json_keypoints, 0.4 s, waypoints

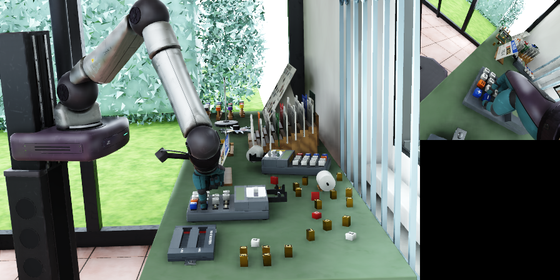R 447 -105 50, -3 15 -99, -20 97 16, 7, tips 16 31 124, 15 61 125, 6 45 63, -10 43 56, -22 42 51. Base. Camera 828 -1436 501, -25 95 -21, 97 25 -5
{"arm": {"points": [450.8, -123.2, 168.1, 449.4, -118.2, 47.5, 444.0, -91.7, 51.7], "thumb": [16.2, 30.5, 124.5], "index": [15.5, 60.7, 125.4], "middle": [6.5, 45.2, 63.1], "ring": [-10.1, 42.6, 55.5], "little": [-21.9, 41.9, 51.1]}, "base": [0.0, 0.0, 0.000]}

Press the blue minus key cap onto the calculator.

{"arm": {"points": [450.8, -123.0, 167.7, 449.7, -119.6, 46.8, 443.6, -89.7, 51.7], "thumb": [16.3, 28.8, 124.3], "index": [14.5, 64.5, 126.0], "middle": [6.4, 44.7, 63.0], "ring": [-10.5, 42.1, 56.0], "little": [-21.3, 41.5, 51.7]}, "base": [0.0, 0.1, 0.000]}
